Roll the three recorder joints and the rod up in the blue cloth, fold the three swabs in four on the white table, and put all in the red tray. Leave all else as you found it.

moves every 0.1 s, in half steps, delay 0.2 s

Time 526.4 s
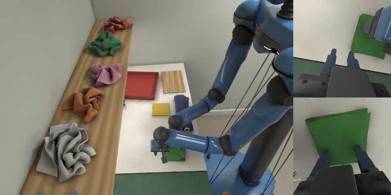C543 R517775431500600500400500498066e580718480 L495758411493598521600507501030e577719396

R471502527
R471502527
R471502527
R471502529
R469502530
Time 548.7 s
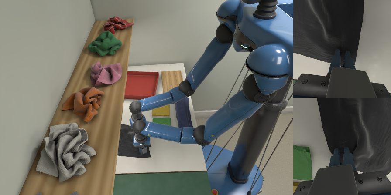C543 R464775460499600500405499469012e538708488 L471775424500600500600500505012e549715408

R522502475500512500500 L504502470
R517502474500512500500 L504502470
R515502475500510500500 L504502472
R516502470500510500500 L504502470
R516502470499510498500 L504502470
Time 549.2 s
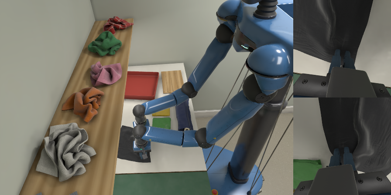C543 R470775452499600500402499481012e542710485 L472775415500600500600500505012e551717404

R514502471499510498500 L504502470
R514502471500510500500 L502502470
R512502471500510500500 L502502472
R510502476500510500500 L501502477
R506502484500510500500 L501502483
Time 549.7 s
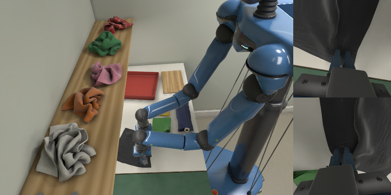C543 R473775444500600500401500489012e543710483 L473775408500600500600500505012e552717402

R505502488500510500500 L501502489
hold
hold
hold
R500502500489502499500 L500492500
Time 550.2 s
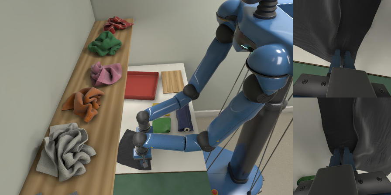C543 R475775441500600500400500496012e544710481 L473775404500600500600500505012e553717401

R500502500481502499500 L500484500
R501500502479500500500 L500478500
R501500502479500500500 L500476500502500499500
R499500502479500498500 L494482502507492502500
R499500502479500498500 L485488506512484507500
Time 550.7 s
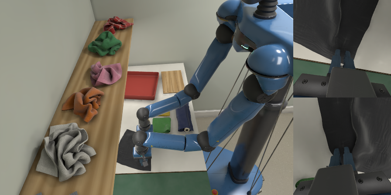C543 R475775441500599487400499497012e546712484 L473772404500600500600500505012e553717401

R501500502479502500500 L476490511515482508500
R501500502479502500500 L467492514515482508500
R501498502479500500500 L458492519515480508500
R499498502479500500500 L453492524516480506500
R499498502479500500500 L448494528516482506500
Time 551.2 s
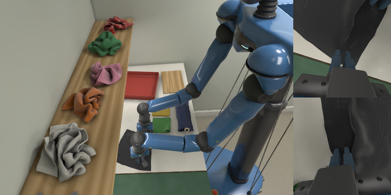C543 R475774441500595468400500498012e548715490 L467769407493599512598505520012e551717400

R501498502479500498500 L444494529515482508500
R500500500479500498500 L444494531515480508500
R500500500481502499500 L445494533515480508500
R500500500488502501500 L449494534515482508500
R500502500 L455496532515482508500
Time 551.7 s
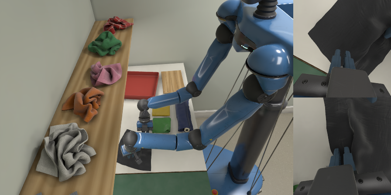C543 R475774442501587450400500498012e550716494 L452767415483596524592506539012e542712400

L462498532515480510500
L470500534515482508500
L477502536514486504500
L481506541511488503500
L484512544511488503500
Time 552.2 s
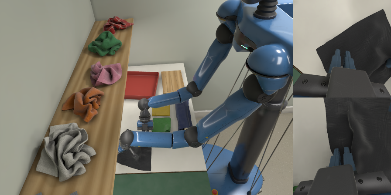C543 R475773442500585447400499499012e551717496 L441767425472590533583506555012e538709401

L488516545511490503500
L492518536511490501500
L495516524511490501500
L497516511
L499514502
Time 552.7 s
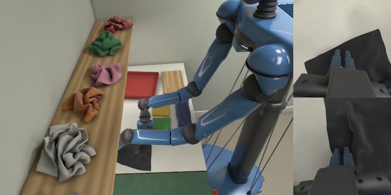C543 R475773442500585447400499499012e551717496 L437771436466585540576500565012e536707405

L498510501
L500508500
L500504500
hold
hold
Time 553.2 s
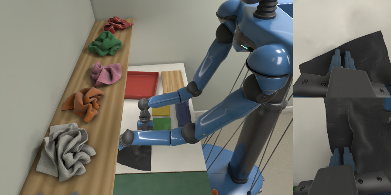C543 R475773442500585447400499499012e551717496 L437774437466585540576500565012e535707405

R500502500 L499500496500494500500
L496500493500490500500
L490500488500488500500
L488500481500488500500
L484500475500488500500
L482500474500490500500
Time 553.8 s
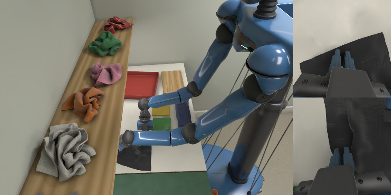C543 R475773442500585447400499499012e551717496 L436774435463585538571500571012e535707405

L481500472500490500500
L481500472500488500500
L481500472500488500500
L482500474500488500500
L484500475500488500500
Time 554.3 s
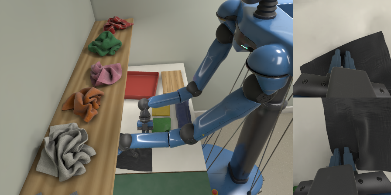C543 R475773442500585447400499499012e551717496 L431774427459585533563500578012e533705403

L487502479500490500500
L492500486498490501500
L495500491500488500500
L497500497
hold
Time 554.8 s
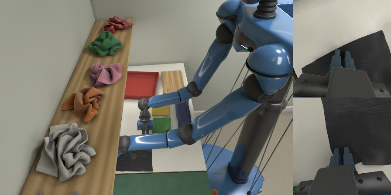C543 R475773442500585447400499499012e551717496 L427774422456585529554500584012e531703401

hold
R502502499508504498500
R504502499514510498500 L502500499
R503504497516512497500 L504500499
R506504498516510497500 L506500498
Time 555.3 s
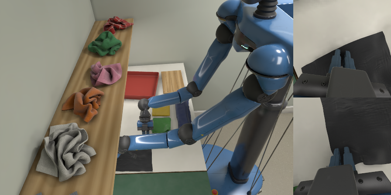C543 R475773442500587450400500501012e551717495 L427774421455585528553500585012e531703402

R510504497516510497500 L508502498
R510504497516512497500 L508502498
R510504497516512497500 L510500497
R509504495516512497500 L510500497
R511504495516512497500 L508500500
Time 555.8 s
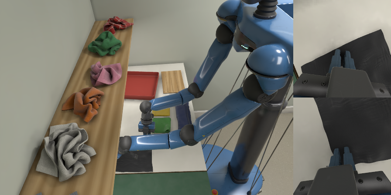C543 R477774441497593463401501512012e553717493 L429774421455585528553500585012e533705401

R512506497516512497500 L508502500
R510506497516510497500 L508500500
R508506498516510497500 L506500498
R506504498518512497500 L504502499
R504504499516512497500
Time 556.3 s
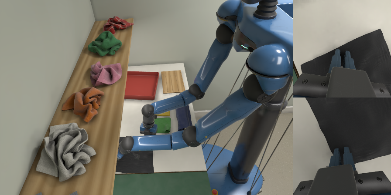C543 R479774440495597478403500523012e553717489 L431774420455585528553500585012e536707401

hold
R502502499504502499500
hold
R500502500
B499500500
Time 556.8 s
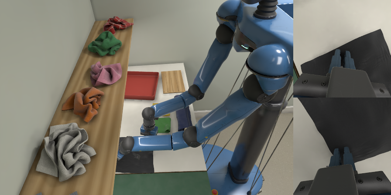C543 R480775440495599487404499530012e552716486 L432774420455585528553500585012e536708401

B492500500
B480500500
B465501500
B453501500
B445501500
B441501500
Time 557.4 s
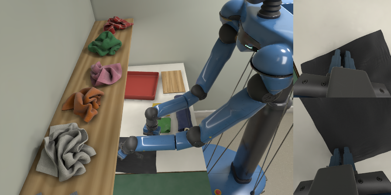C543 R486775440496599487404500530012e560715486 L438774420455585528553500585012e544708401

B442501500
R498502501 B446501500
B454500500
B465500499
L496502499 B478500499
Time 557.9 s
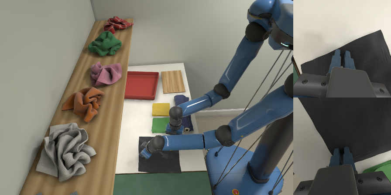C543 R520775440495599487404499529012e592716486 L472774420455585528553500585012e576708401

hold
hold
hold
hold
hold
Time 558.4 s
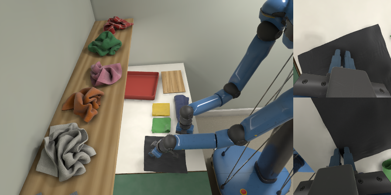C543 R530775440495599487405499530012e602716487 L482773421455585528553500585012e587708401

hold
hold
hold
hold
hold
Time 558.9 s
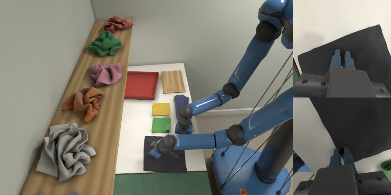C543 R530775440495599487404499530012e602716487 L482774421455585528553500585012e586708401

R506500500 L508500500
R515500502 L516500499
R528500502 L527500500
R538500503 L538500501
R549500504 L548500500
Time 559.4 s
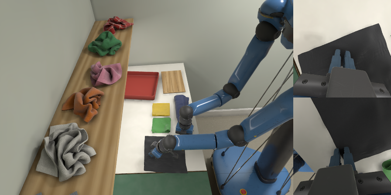C543 R531775440496599487405500530012e604716487 L483774421455585528553500585012e588709401

R556500504 L556500500
R558500506 L561500501
R560500505 L561500501
R558500506 L559500501
R556500504 L556500500
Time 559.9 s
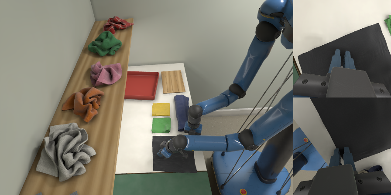C543 R546775442495599487405499530012e617722493 L499774421455585528553500585012e607719401

R549500504 L550500500
R543500504 L542500500
R530500504 L530500502
R517500501 L519500501
R509500502 L508500500
